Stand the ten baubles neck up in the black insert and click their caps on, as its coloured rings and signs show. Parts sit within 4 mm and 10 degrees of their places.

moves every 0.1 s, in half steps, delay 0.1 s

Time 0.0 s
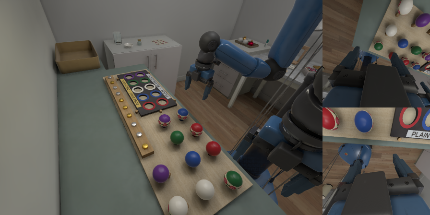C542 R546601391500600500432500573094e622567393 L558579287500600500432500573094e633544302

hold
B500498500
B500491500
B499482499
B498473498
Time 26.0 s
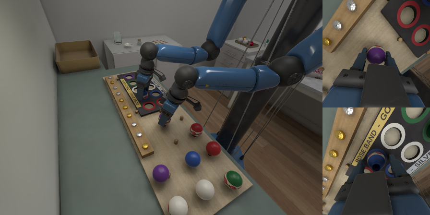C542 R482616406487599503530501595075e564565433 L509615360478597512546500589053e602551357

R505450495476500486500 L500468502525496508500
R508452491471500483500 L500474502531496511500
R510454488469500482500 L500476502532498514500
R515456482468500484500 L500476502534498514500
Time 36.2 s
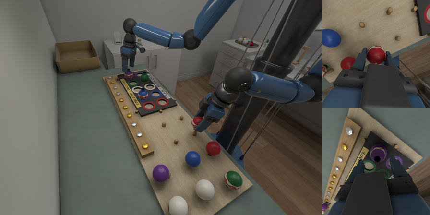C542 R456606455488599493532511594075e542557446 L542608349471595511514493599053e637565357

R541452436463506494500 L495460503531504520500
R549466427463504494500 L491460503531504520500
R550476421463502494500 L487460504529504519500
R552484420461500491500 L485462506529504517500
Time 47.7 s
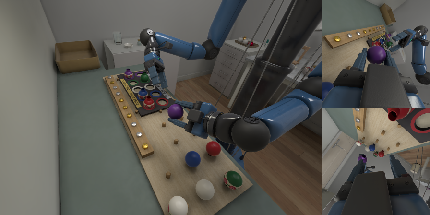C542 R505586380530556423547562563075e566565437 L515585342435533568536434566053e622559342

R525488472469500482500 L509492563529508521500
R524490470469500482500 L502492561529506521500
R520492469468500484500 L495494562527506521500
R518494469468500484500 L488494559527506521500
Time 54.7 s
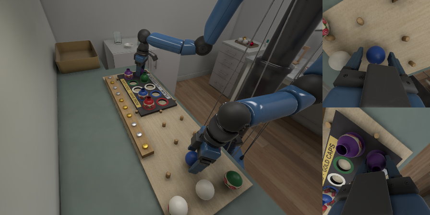C542 R472621466486599504530500596052e558564445 L533619315476597503513500599075e620559345

hold
hold
R500496500 L500496500
R500486500 L500488500
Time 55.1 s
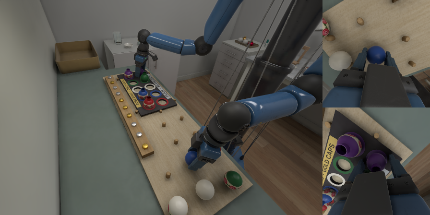C542 R472621466487599504530500595074e558564445 L533619315476597503513500599053e620559345

R500472500498500500500 L500476500
R500454500494502499500 L502462500504500501500
R501438496486504500500 L502452500508500503500
R505432485476508500500 L499448504516502511500
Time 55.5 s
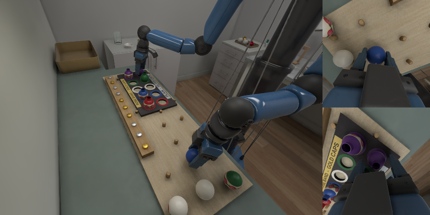C542 R472615466487599502530502595074e557563446 L533614315476597504512499599053e620559345

R511432469470510499500 L497448506524504516500
R520440455465508500500 L496450510528504517500
R525452439464508500500 L495452515529502517500
R528464430464506498500 L492454521529502519500
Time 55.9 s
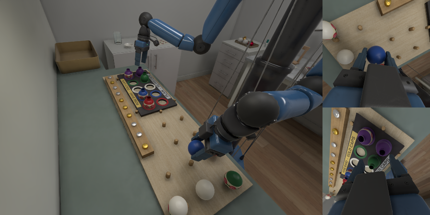C542 R474600460486597482536522591074e557563448 L532602316466592519515485598053e622560342

R529472424464504498500 L491458527527504519500
R530480420464504498500 L490464535528504517500
R532486418464502498500 L487468540529502517500
R533488416462498497500 L487472542529502517500
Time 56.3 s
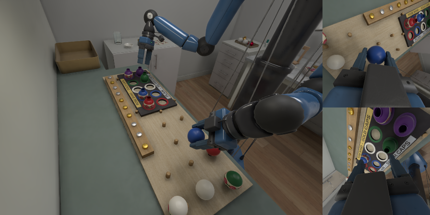C542 R481593443486589457540545580074e562564446 L530593322455580539521467592053e624560341

R533486414462496496500 L486478544527504519500
R535486413465496492500 L486484546527504519500
R535486413465494490500 L486486548528502517500
R535486415465490490500 L484488548528502517500
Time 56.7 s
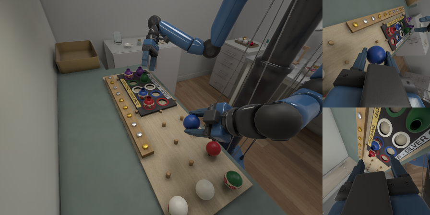C542 R489590424490574434541564565074e569566443 L527588332446563556529451583053e626561342

R535486415468488488500 L484490548529504519500
R535486417468488484500 L486490548529504519500
R534488419471486483500 L486490548527502519500
R534488421473486481500 L486492548528502517500
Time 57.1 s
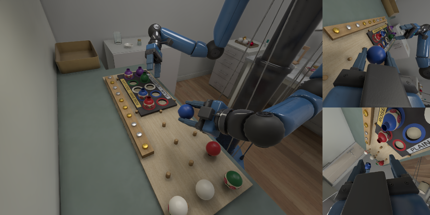C542 R496587405503556417543574551074e573566441 L523585343440541569538439570053e627562344

R534486421473486479500 L486492548528502517500
R534488423474486477500 L484492548527502519500
R533490425475484477500 L482492546527504519500
R533492427478484476500 L480494545528504517500
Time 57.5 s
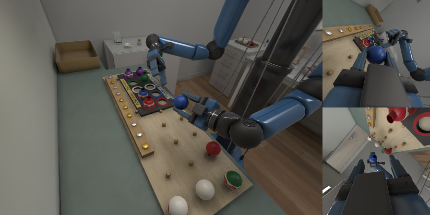C542 R504584387520536409550576541074e572566440 L520584354437517576548432555053e627562346

R532492430478486476500 L480494543528502517500
R531494436480488476500 L482496544528502517500
R530498444483490479500 L481496541526502517500
R523500459 L484496532516502511500
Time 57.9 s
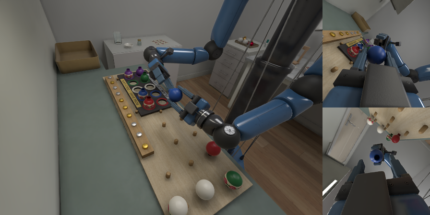C542 R511583372535515407560573534074e570566438 L515583364438492578559429539053e621560346

R515500472 L490498523
R508500487500500500500 L496500511
hold
R500498500 L500498500
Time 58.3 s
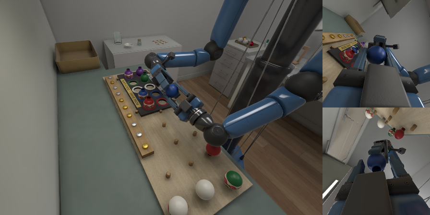C542 R515583365538510408562571533074e570566437 L513582369440483578562429533053e617558347

hold
hold
hold
R500500500500500500472
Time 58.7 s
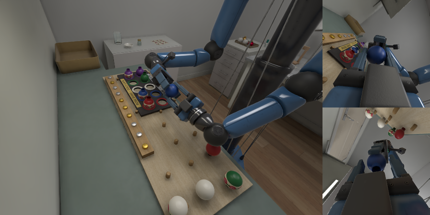C542 R515583365538510408562571533074e570566437 L513582369440483578562429533053e617558347

hold
hold
hold
hold
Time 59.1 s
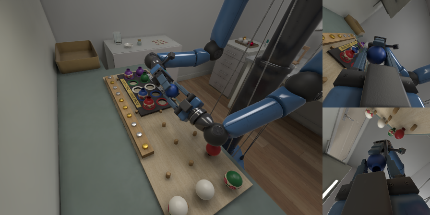C542 R515583365538510408562571533053e570566437 L513582369440483578562429533053e617558347

hold
L502500500500500500522
hold
hold
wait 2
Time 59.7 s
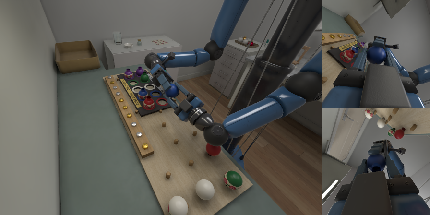C542 R515583365538510408562571533052e570566437 L513582369440483578562429533060e617558347

hold
hold
hold
R499500508 L503500494
R493500519 L509500483498500500500
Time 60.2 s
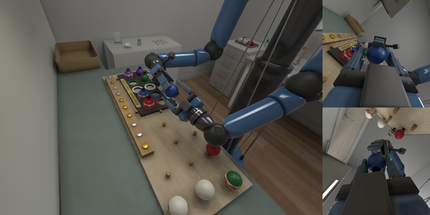C542 R515583365538510408562571533052e570566437 L513582369440483578562429533075e617558347

R485500528507502505500 L515500472491500494500
R482502535520504514500 L520502465480498486500
R481502541527504519500 L527504462472496483500
R482504544529504521500 L531504461471496481500
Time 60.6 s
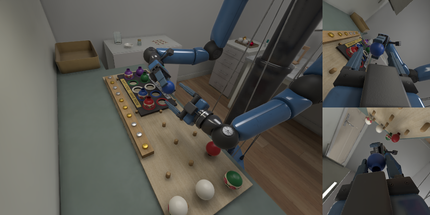C542 R511583372534522409558571539052e570566438 L517583362438496578557429541075e622560346

R482506544529506521500 L531506461471498481500
R484506544529506519500 L531508463471498481500
R484508544531506518500 L532510465471496481500
R484510544531504518500 L534510465471496483500
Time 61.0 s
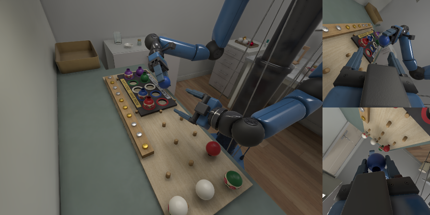C542 R507584382525546415549569553052e571566439 L524584353438523575545433559075e630563347

R486510546529504517500 L534510465471498483500
R490510547532504516500 L536512468471498481500
R490514545532504516500 L538512470471498481500
R490516545532502516500 L538512468469498480500
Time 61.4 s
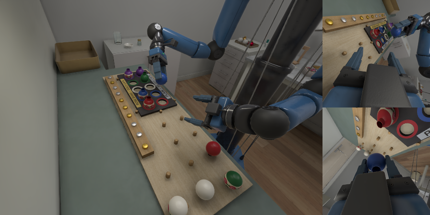C542 R504587392515568428543561567052e573566439 L532587346441548565535442574075e635564348

R488516545532502514500 L538512468469498480500
R488518545534502514500 L536514468471498481500
R491522543534502514500 L536516470471496481500
R491526541534502512500 L536516470471496481500
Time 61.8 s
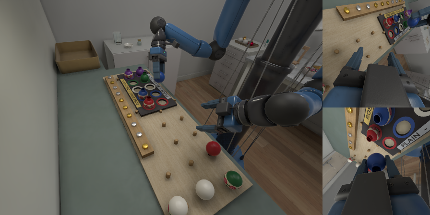C542 R502591403506585448538547580052e574566439 L540590338448570550525457587075e637565350

R491530539532500512500 L536520470471498481500
R492532535532498512500 L536522470471498481500
R493536531534498512500 L533526471471498481500
R494540525534498512500 L529530473471498481500
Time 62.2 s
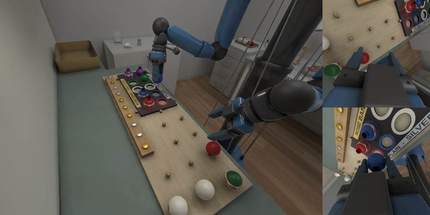C542 R500598411497596471534528590052e576567439 L548595332459586531518474595075e639565351

R497542520534498512500 L526536476471496481500
R498544514535496510500 L521540481471496481500
R499540508529496509500 L516538489474498483500
R499530504519498507500 L507532493482498489500
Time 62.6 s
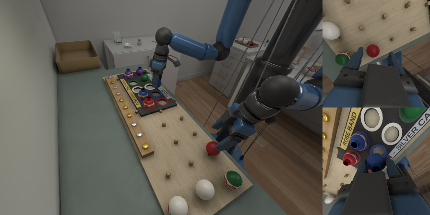C542 R499608415490599497530506595052e580567439 L553603327472595510513494599075e640566353

R500520502511498506500 L503520496489500494500
hold
hold
L500500500
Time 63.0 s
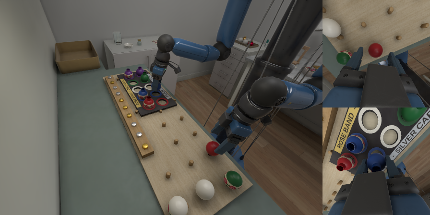C542 R499611415486599504529500596052e581567440 L554606326476597503513500599075e641566354

hold
R500506500 L500504500
R500516500 L500514500
R500524500 L500524502500498500500
R502530500 L500532502
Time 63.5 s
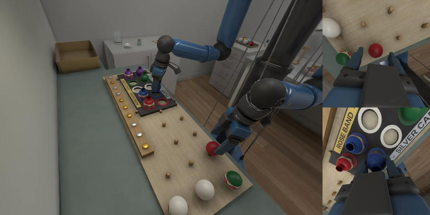C542 R499613415486599504529500596052e581567440 L554608326476597503513500599075e641566354

R500530500 L500536500
R500524500 L500534500
R500514500 L502528500
R500508500 L502520500
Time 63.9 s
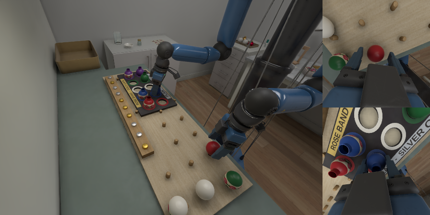C542 R499619415486599504529500596052e582567440 L554616326476597503512500599075e642566355

L500512500
hold
hold
R500500500500500498523 L500498500500500500472
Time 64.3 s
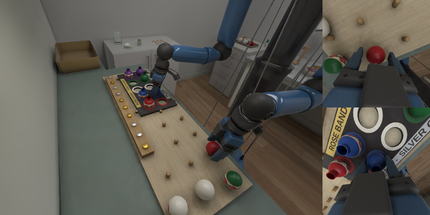C542 R499620415486599504529500596052e582567440 L554619326476597503512500599075e642566355

hold
hold
hold
hold
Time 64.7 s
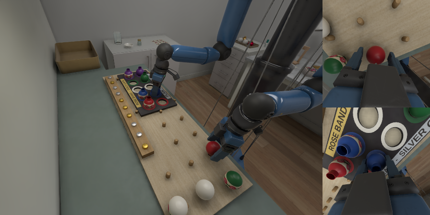C542 R499620415487599504529500596054e582567440 L554619326476597503512500599068e642566355

hold
R500498500 L500498500
R500488500 L500486500
R500474500 L500472500
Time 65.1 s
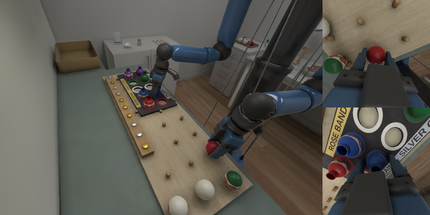C542 R499620415487599504529500596075e582567440 L554619326476597503512500599053e642566355

R500458500494502499500 L500458500504502503500
R502450498487502496500 L500448502511502506500
R503450496477504492500 L497444504520502512500
R501452492469504489500 L493444505526502517500
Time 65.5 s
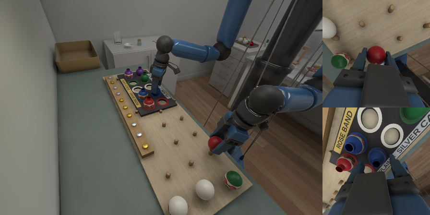C542 R499612415488599499530504595075e581567440 L554610326473596507513496599053e642566354

R502454486466502488500 L488446510529502519500
R504456478465502490500 L483450515531504520500
R507458473468502488500 L476454520529504519500
R507462469468502488500 L471458525529504519500
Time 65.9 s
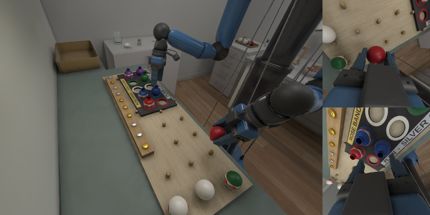C542 R500602412496597474534525591075e578567439 L552598329461588528517477596053e641566352

R508466465466502488500 L466466531531504520500
R509470461466500488500 L464470532531502520500
R509474457466498486500 L462476534529502519500
R510476455466498486500 L459480536529502519500
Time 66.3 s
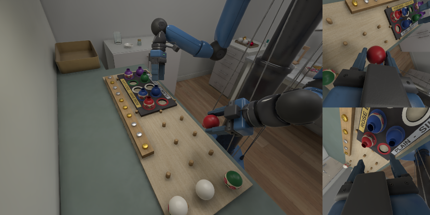C542 R501594404504587451537544581075e575567439 L544590335450572548524459588053e639565350

R510478455468498486500 L459486538531504520500
R512480453468498486500 L459488538529504519500
R512482453468496484500 L457488535529502519500
R512482453469496482500 L459490536529502519500
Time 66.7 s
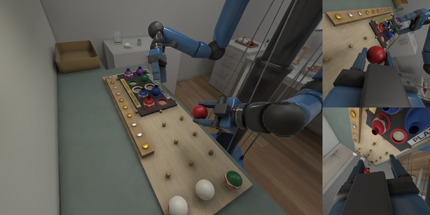C542 R504589394514571431542559569075e573566439 L535587343442552563533444576053e636564349

R512482453469496482500 L459490538529502519500
R514484454469496482500 L459490538529504519500
R516486456469494482500 L461492538531504520500
R516488456469494482500 L465492541531502520500
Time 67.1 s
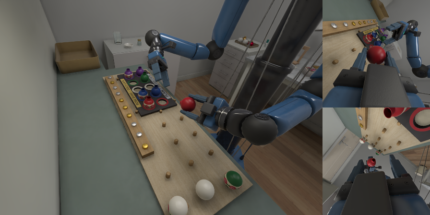C542 R507585383525550417549568555075e571566439 L526584351438527574544434561053e631563347

R518490454471496481500 L467492541529502519500
R520492457471496481500 L468492543529502519500
R522494457471494481500 L470494546529502519500
R521496459473496481500 L474496542526502517500
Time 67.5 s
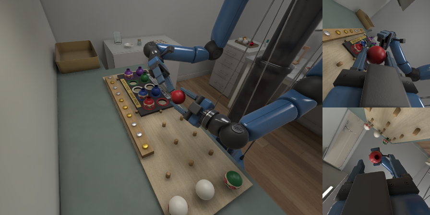C542 R511583373534525409557572541075e570566438 L518583361438499578556429544053e624561346

R518498467484498487500 L480498533516502511500
R514500476 L488498524507502505500
R510500490 L496498513
R505498497 L499498504500500500500
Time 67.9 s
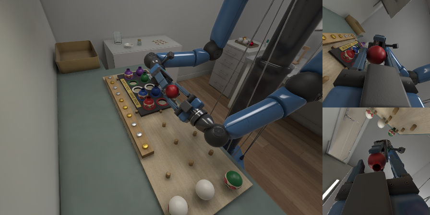C542 R514583366537510408563570533075e570566437 L513582369440483578563429533053e617558347

hold
hold
R500500502500500500472
hold
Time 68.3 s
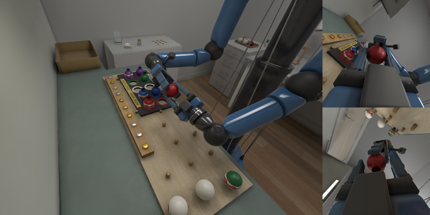C542 R515583365537510408563570533075e570566437 L513582369440483578563429533053e617558347

R500500500
hold
hold
hold
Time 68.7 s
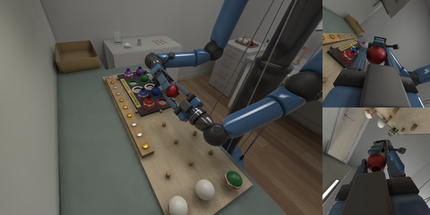C542 R515583365537510408563570533053e570566437 L513582369440483578563429533053e617558347

L502500500500500500522
R500500500500500500494
hold
hold
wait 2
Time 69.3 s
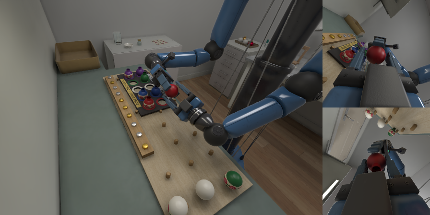C542 R515583365537510408563570533053e570566437 L513582369440483578563429533071e617558347

R500498502 L500498498
R494498511 L506498489
R488500522504500503500 L512500476496500497500
R487502528515500509500 L519502461486498489500
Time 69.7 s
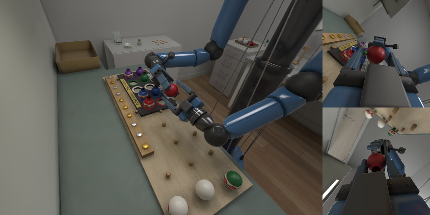C542 R514583366537510408563570533053e570566437 L513582368440483578563429533075e617558347

R486502532526500513500 L525504448476496484500
R486504532530500515500 L527504440472496483500
R488506532531500518500 L525506437471498481500
R490506533531500518500 L523508437469498480500
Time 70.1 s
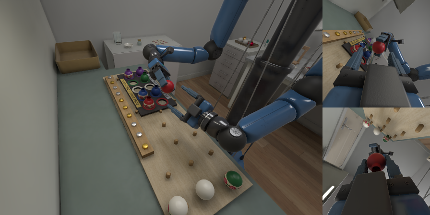C542 R511583373535528411557569544053e569566438 L518583357437502578554430546075e625561345

R490508535532500516500 L519510436469498480500
R490510535530498515500 L517512436471496481500
R492510535530498515500 L517510436471496481500
R496512534532500516500 L519510436469498480500
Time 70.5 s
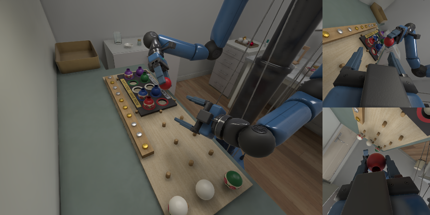C542 R509585381530553421548563561053e569566438 L523585343438529573543435563075e627561343

R500514535531500518500 L517510434469498480500
R502516535531500518500 L517512434471496481500
R501518531532500516500 L517510436471498481500
R501524529532500516500 L519510434469498480500
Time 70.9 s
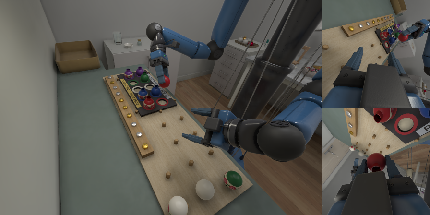C542 R508588389522574436541553575053e572566438 L527588328442554561532446578075e625560339

R500528526530500515500 L517510434469496480500
R501530520530500515500 L519512436469496480500
R501532518531500518500 L519514434469498480500
R502532514531500518500 L519516434469498480500
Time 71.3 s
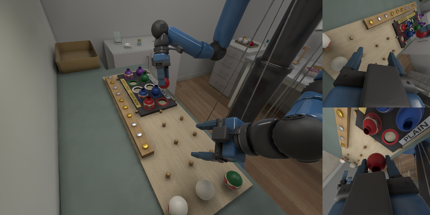C542 R508595394512589456535538586053e575567438 L531590313451575545523461589075e623558336

R500534512532500516500 L519520438471496481500
R498534510532500516500 L516528440469496480500
R499536508530500515500 L514536444469498480500
R499536506529500517500 L512542453471498481500
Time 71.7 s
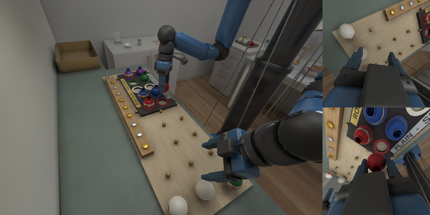C542 R508602397500598479531520593053e579567439 L535595299463589524516480597075e619556333

R499534506529500517500 L510546465472496483500
R499528504524500512500 L507540481480498486500
R502522502517500509500 L505530493487498492500
R500512500 L500514498
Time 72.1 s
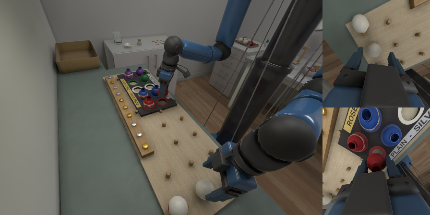C542 R508610398489599501530503595053e581567440 L538605291475597506513497599075e617555334

R500504500502500500500 L500504502498500500500
R500500500 L500498500
hold
L500500500
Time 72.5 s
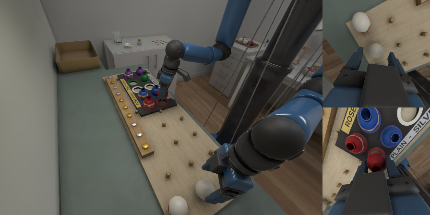C542 R508612398487599504530500595053e581567440 L538607290476597503513500599075e617556334

R500510500 L500508500
R502520500 L500518500
R502528500 L502528500
R500532500 L502534500
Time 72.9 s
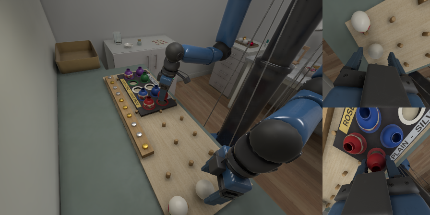C542 R508615398487599504530500595053e581567440 L538610290476597503513500599075e618556334

R500526500 L502534500
R500518500 L500532500
R500512500 L500526500
R500506500 L500516500
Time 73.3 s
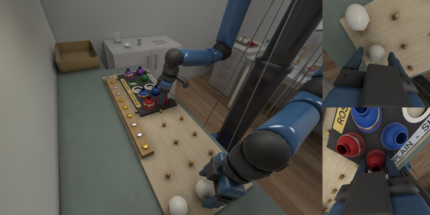C542 R508620398487599504530500595053e582567440 L538617290476597503513500599075e618556335

hold
hold
R502500500500500500522 L500500500500500500472
hold
hold
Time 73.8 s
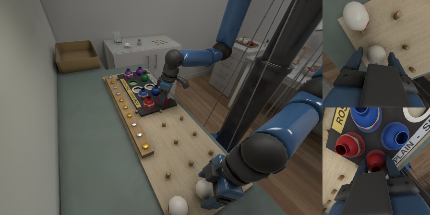C542 R508621398487599504530500595053e582567440 L538619290476597503513500599075e618556334

hold
hold
hold
R500496500 L502496500
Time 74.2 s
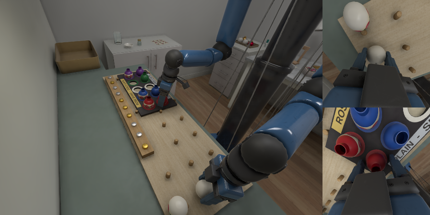C542 R508621398487599504530500595075e582567440 L538619290476597503513500599053e618556334

R500486500 L502486500500500500493
R500474500 L500472500500500500504
R500462500494500497500 L500454502506500503500
R500454498487500494500 L499440504511502506500
